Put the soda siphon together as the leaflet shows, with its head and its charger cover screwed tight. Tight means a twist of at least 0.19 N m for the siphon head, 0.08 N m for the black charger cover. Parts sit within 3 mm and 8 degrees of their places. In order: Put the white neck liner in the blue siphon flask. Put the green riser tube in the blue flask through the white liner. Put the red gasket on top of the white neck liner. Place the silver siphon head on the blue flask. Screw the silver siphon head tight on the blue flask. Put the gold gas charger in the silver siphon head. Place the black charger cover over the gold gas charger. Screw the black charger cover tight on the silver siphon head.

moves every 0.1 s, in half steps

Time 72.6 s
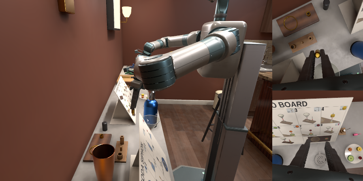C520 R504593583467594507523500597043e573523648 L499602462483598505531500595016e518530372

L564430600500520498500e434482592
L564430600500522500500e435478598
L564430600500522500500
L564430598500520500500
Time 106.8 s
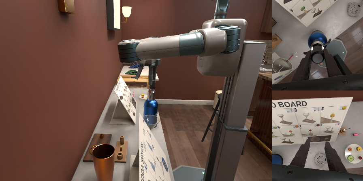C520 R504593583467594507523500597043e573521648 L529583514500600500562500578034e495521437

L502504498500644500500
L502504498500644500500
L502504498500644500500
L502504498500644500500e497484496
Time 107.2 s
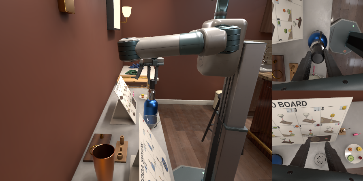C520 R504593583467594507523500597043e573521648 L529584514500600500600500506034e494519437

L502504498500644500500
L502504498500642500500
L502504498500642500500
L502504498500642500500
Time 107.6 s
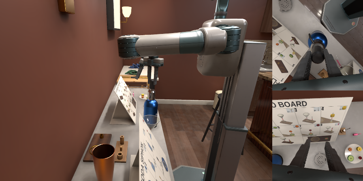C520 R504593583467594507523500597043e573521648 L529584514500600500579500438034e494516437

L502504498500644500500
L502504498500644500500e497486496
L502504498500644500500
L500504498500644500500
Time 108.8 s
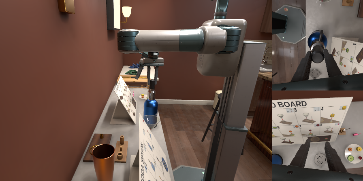C520 R504593583467594507523501597043e573521648 L529584514500600500401500485035e494510437

L501502496500516500500
hold
hold
hold
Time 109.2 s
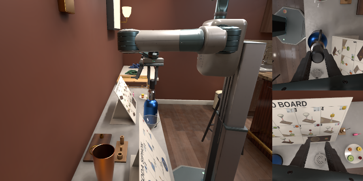C520 R504593583467594507523500597043e573521648 L529584514500600500401500489034e494510437

L501502496500504500519
hold
hold
L504498497
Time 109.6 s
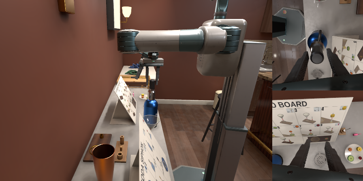C520 R504593583467594507523500597043e573521648 L529585514500600500400500490053e494510437

L504486497
L504466497
L505440495
L508416490
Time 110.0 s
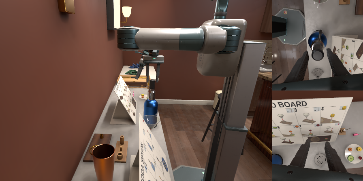C520 R504593583467594507523500597043e573521648 L529578514500600500400500490053e494507437

L519404480e504428489
L534406465
L542420455
L538438456
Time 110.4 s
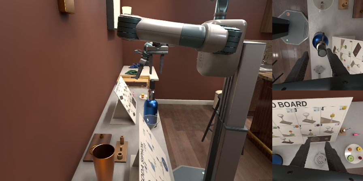C520 R504593583467594507523500597043e573521648 L534563508499600500400499490053e495496434

L528458468
hold
L509492492
hold
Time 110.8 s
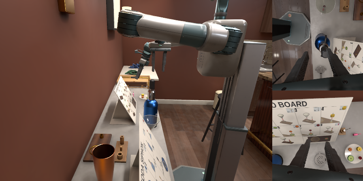C520 R504593583467594507523500597043e573521648 L537560506500600500400500490053e495492432

hold
hold
hold
hold
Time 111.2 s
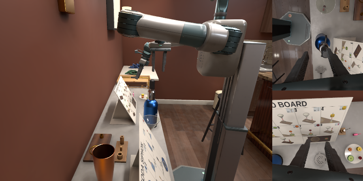C520 R504593583467594507523500597043e573521648 L537560506500600500400500490053e495492432

hold
L502498498
hold
hold
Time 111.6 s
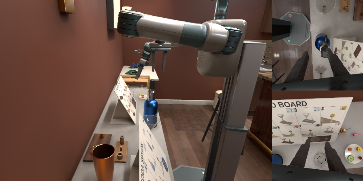C520 R504593583467594507523500597043e573521648 L537560506500600500400500490053e495492432

done
